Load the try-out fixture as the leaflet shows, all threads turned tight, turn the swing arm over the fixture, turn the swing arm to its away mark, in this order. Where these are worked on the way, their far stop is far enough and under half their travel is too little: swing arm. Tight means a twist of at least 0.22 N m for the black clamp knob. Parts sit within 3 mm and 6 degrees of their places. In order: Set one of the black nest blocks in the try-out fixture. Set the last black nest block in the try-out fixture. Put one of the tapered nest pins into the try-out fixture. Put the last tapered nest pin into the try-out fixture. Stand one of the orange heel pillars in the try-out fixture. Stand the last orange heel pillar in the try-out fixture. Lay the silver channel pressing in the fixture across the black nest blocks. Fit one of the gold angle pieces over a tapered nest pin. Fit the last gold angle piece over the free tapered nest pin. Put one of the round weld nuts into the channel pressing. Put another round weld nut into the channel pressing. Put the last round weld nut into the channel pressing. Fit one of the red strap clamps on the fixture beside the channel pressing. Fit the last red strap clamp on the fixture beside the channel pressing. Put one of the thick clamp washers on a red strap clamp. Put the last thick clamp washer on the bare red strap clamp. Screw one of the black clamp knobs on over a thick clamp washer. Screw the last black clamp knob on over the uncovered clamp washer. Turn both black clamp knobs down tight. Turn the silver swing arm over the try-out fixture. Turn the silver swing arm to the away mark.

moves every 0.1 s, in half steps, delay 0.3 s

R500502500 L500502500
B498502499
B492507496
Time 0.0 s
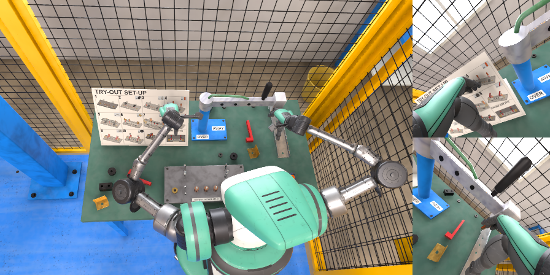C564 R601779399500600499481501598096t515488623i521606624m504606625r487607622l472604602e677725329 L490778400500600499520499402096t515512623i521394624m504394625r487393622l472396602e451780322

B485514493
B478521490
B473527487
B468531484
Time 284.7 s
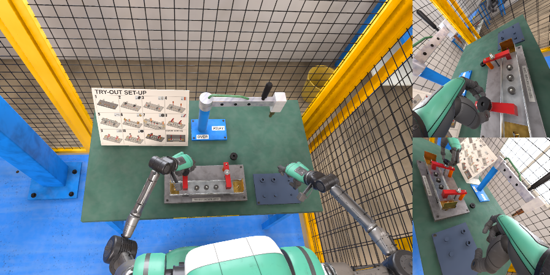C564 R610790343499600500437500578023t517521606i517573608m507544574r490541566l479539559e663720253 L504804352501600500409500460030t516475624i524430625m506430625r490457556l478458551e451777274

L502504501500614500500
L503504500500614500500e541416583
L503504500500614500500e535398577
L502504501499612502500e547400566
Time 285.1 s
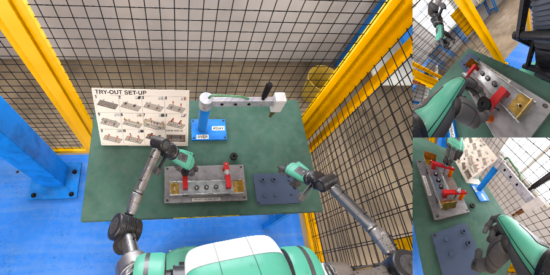C564 R610790343499600500437500578023t517521606i517573608m507544574r490541566l479539559e663720253 L504804352500600499405501532030t516475624i524430625m506431625r490457556l478458551e455768287

L502502501499612502500e559412551
L502502501500604500500t500478493i498511497m500509497e553426536
L502502501500566500500t500492498i499504499m500503499
L499502502t500501500i500499500m500499500
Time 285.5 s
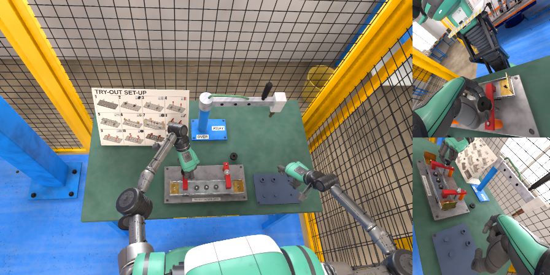C564 R610790343499600500437500578023t517521606i517573608m507544574r490541566l479539559e663720253 L505804352501600499462501592030t517475624i524430625m506431625r490457556l478458551e465749303

Lt500502500m500499500
Lt499502500i500499500m500499500
Lt499502500i500498500m500498500
Lt499506500i500495500m500495500r500501501l500501501
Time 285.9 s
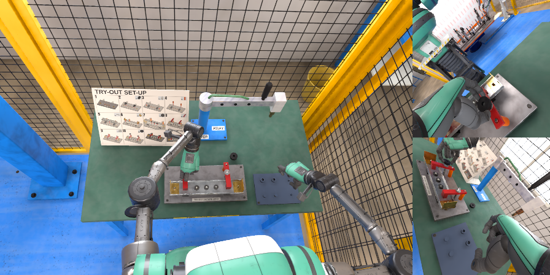C564 R610790343499600500437500578023t517521606i517573608m507544574r490541566l479539559e663720253 L505804352501600499510501599032t517476624i523428625m506430625r490457556l478458551e472740308

Lt499505500i500495500m500495500r500500503l500500503
Lt499503500i500497500r500501504l500501503
Li500501500m500499500r500501503l501502506
Lt499500500r500503504
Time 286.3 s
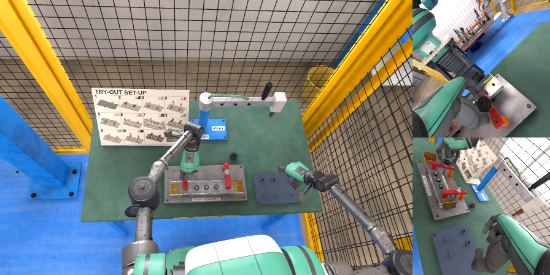C564 R610790343499600500437500578023t517521606i517573608m507544574r490541566l479539559e663720253 L505804352501600499510501599043t516482624i524423625m506425625r490458557l478459552e472740308

Lr500502504l500500503
Lr500502503l500500502
Lr500500502
Lr500500502
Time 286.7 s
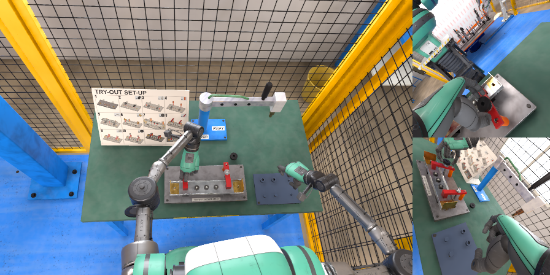C564 R610790343499600500437500578023t517521606i517573608m507544574r490541566l479539559e663720253 L505804352501600499510501599044t515482624i524424625m506424625r490460563l479461558e472740308

hold
Rt500498504i500503506m499500504
Rt501490513i501514515m499502521 Lr500499501
Rt501479517i501525516m498523542
Rt500472512i504527509m500555544
Rt500477504i505514503m500553528
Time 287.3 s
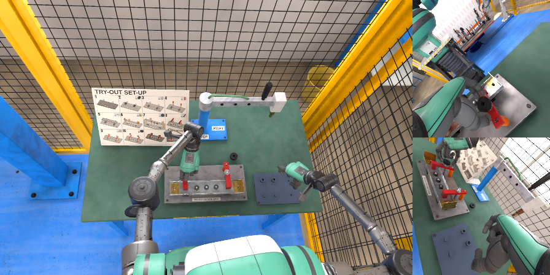C564 R610790343499600500437500578025t517519609i517575612m506543577r490541566l479539559e663720253 L505804352501600499510501599044t515482624i524424625m506424625r490460565l478461559e472740308

Rt498489499i506504500m502536509
Rt498496499i504502500m501517500
hold
hold
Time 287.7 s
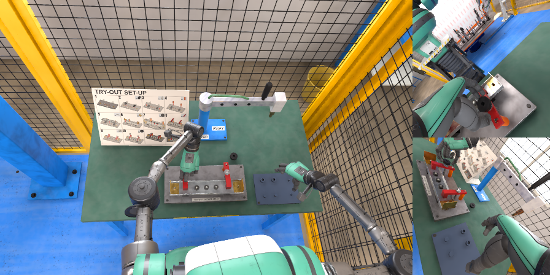C564 R610790343499600500437500578090t517492624i520604625m505589625r490541566l479539559e663720253 L505804352501600499510501599044t515482624i524424625m506424625r490460566l478461559e472740308

hold
R465520531500498500500t500502501i500497501m500497500
R427540562500496500500t500508501i500492500m500492500
R411548575500494500500t500512501i500489500m500488500
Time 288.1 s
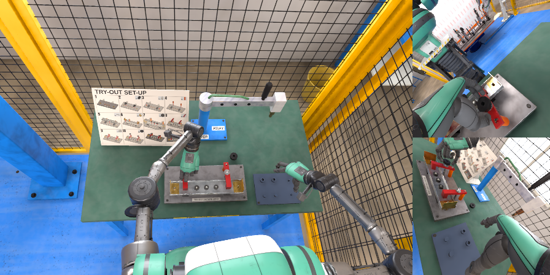C564 R610790343499600500437500578096t515488623i524604625m506606625r490541566l479539559e663720253 L505804352501600499510501599044t515482624i524424625m506424625r490460566l478461559e472740308

R411548575501494498500t500513501i500490499m500488500e461562592
R412548570i500490500m500488500
R412546567503496500500i500488500m500488500
R412546567503494500500t499503498i500495500m500489500
